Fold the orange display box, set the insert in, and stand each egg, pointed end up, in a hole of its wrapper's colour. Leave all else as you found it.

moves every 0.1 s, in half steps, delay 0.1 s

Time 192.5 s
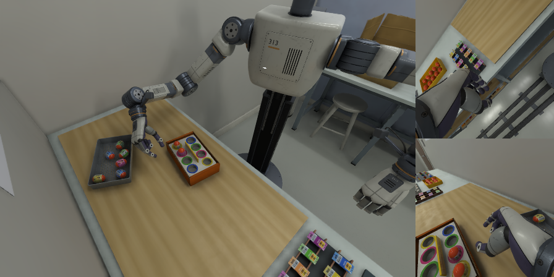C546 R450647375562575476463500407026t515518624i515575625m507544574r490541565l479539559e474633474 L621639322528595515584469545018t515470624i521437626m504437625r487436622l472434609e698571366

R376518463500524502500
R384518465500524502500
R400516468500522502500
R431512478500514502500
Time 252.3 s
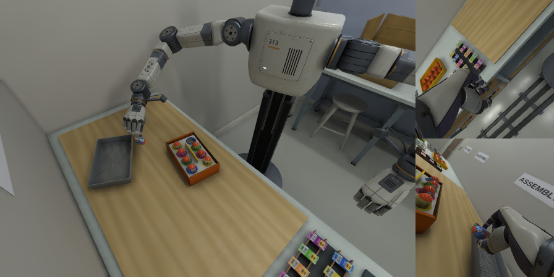C546 R432647392489581443518445418016t515525624i515567625m506545565r490542558l478541553e458592510 L621639322528595515584469545018t515470624i521437626m504437625r487436622l472434609e698571366

R583500519485462547500e550562539
R581496517485460549500e554564533
R581498517485460547500e554560527
R581500517485462547500
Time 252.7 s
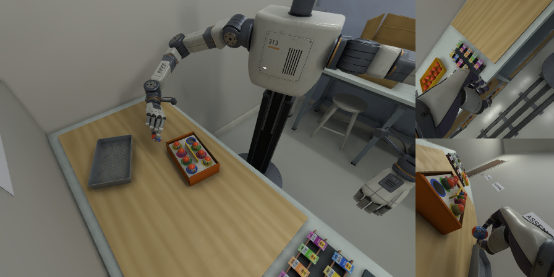C546 R449646395481569430557450435016t515525624i515567625m506545565r490542558l478541553e468604518 L621639322528595515584469545018t515470624i521437626m504437625r487436622l472434609e698571366

R581498517485462547500
R581496515485460547500
R581498515485460549500e517504515
R579498515487462547500
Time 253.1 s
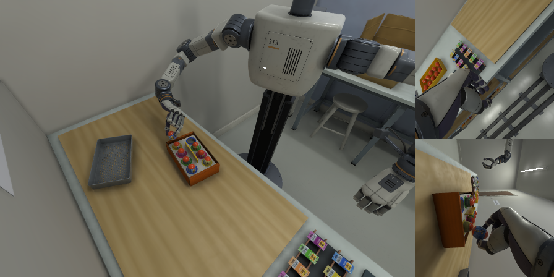C546 R466645398480553418586470460016t515525624i515567625m506545565r490542558l478541553e476611522 L621639322528595515584469545018t515470624i521437626m504437625r487436622l472434609e698571366

R569504514488466541500
R555510511490472533500
R534524506493482520500
R516534503496490508500
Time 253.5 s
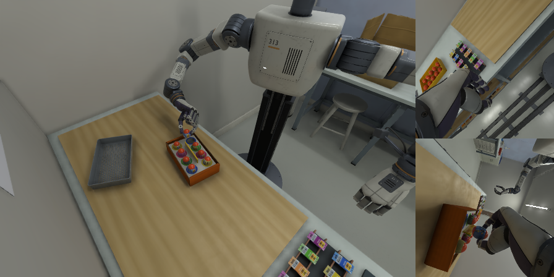C546 R481645401487540409599496484016t515525624i515567625m506545565r490542558l478541553e479611525 L621639322528595515584469545018t515470624i521437626m504437625r487436622l472434609e698571366

R504542500
R502542500e508518494
R500528500e502508496
Re500500498
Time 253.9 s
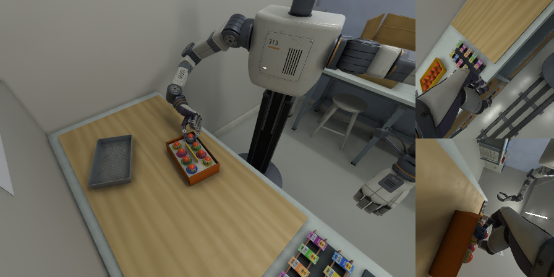C546 R483653401490538408599499488016t515525624i515567625m506545565r490542558l478541553e481616524 L621639322528595515584469545018t515470624i521437626m504437625r487436622l472434609e698571366

hold
hold
hold
hold
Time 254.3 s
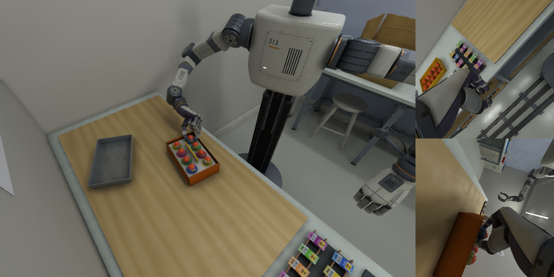C546 R483654401490538408599499488016t515525624i515567625m506545565r490542558l478541553e481616523 L621639322528595515584469545018t515470624i521437626m504437625r487436622l472434609e698571366

hold
Rt501506499i501494499r500500499
Rt500502500i500498500r500500499
Rt500499500i500501500r500500501
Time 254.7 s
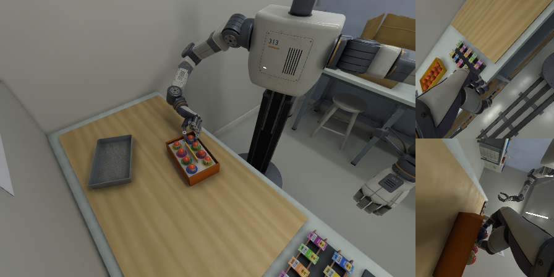C546 R483654401490538408599499488016t515525624i515567625m506545565r490542558l478541553e481616523 L621639322528595515584469545018t515470624i521437626m504437625r487436622l472434609e698571366

Rt500497500i500503500r500500501
Rt500495500i500505500
Rt500494500i500507500m500499504r500500502l501499502
Rt500496500i500505500m500499507r500501503l501498503
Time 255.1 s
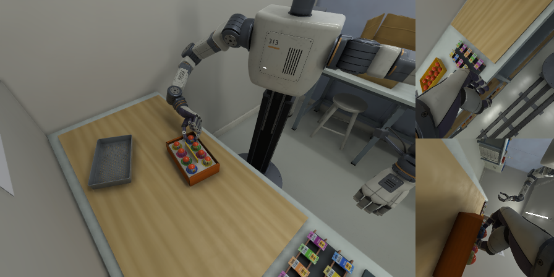C546 R483654401490539408599499488020t515522624i515570626m506545565r490542558l478541553e481616523 L621639322528595515584469545018t515470624i521437626m504437625r487436622l472434609e698571366

Ri500502500m500499507r500498506l501497503
R500496500m500500505l501498503
R500474500m500500503l500500502
R498450502r500500502l500500501
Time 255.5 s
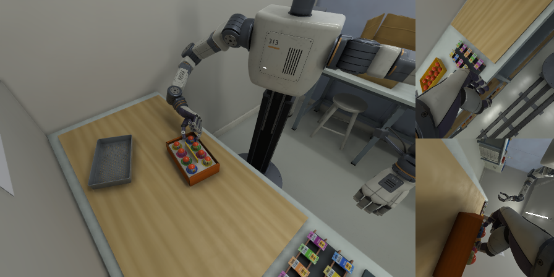C546 R483654401490539408599499488026t515519624i515575626m506544572r490541564l479538556e481616523 L621639322528595515584469545018t515470624i521437626m504437625r487436622l472434609e698571366

R499438512500500502500l500500501
R500436530l500500501
R499436554r500500501
R500438576l500501501e568490560
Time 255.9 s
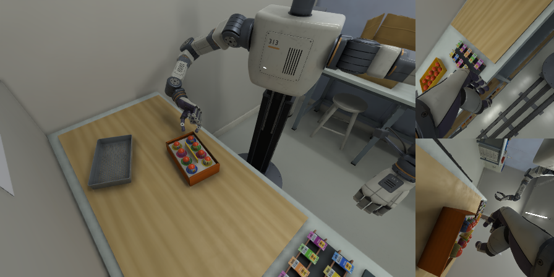C546 R483642404489539408599500488026t515518624i515575626m506543574r490540565l479538558e480609528 L621639322528595515584469545018t515470624i521437626m504437625r487436622l472434609e698571366

R499438588e606524558
R499444588l501501501e615542541
R499466558e575530520
R499488522e528514504
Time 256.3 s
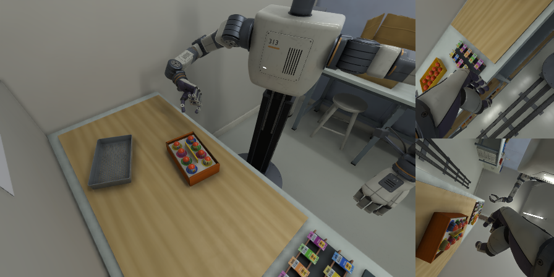C546 R483630421489539408599500488026t515518624i515575626m506543574r490540566l478539559e498610539 L621639322528595515584469545018t515470624i521437626m504437625r487436622l472434609e698571366

hold
hold
hold
hold
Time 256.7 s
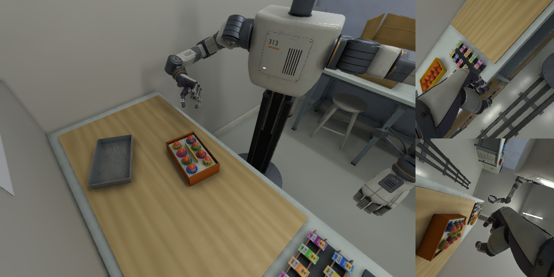C546 R483628424489539408599500488026t515518624i515575626m506543574r490540566l479539559e501612539 L621639322528595515584469545018t515470624i521437626m504437625r487436622l472434609e698571366

hold
hold
hold
hold
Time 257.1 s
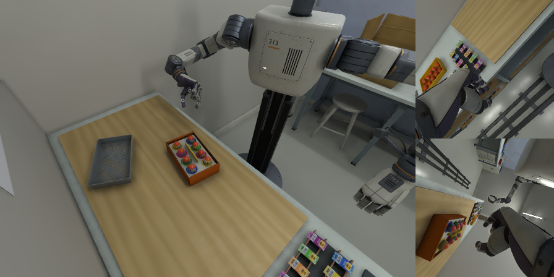C546 R483628424489539408599500488026t515518624i515575626m506543574r490540566l479539559e501612539 L621639322528595515584469545018t515470624i521437626m504437625r487436622l472434609e698571366

hold
hold
hold
hold
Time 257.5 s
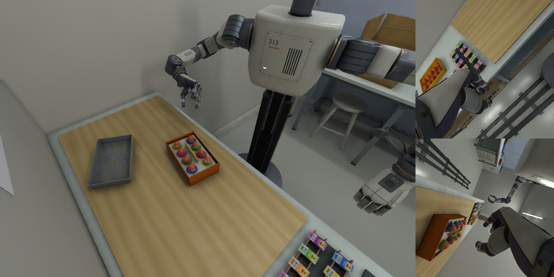C546 R483628424489539408599500488026t515518624i515575626m506543574r490540566l479539559e501612539 L621639322528595515584469545018t515470624i521437626m504437625r487436622l472434609e698571366

hold
hold
hold
hold
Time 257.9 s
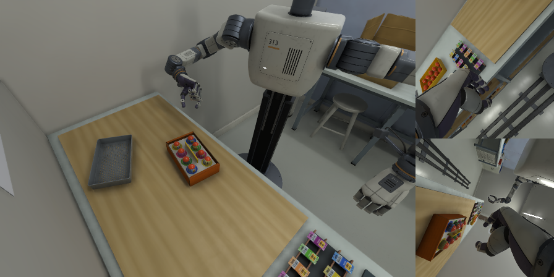C546 R483628424489539408599500488026t515518624i515575626m506543574r490540566l479539559e501612539 L621639322528595515584469545018t515470624i521437626m504437625r487436622l472434609e698571366

done
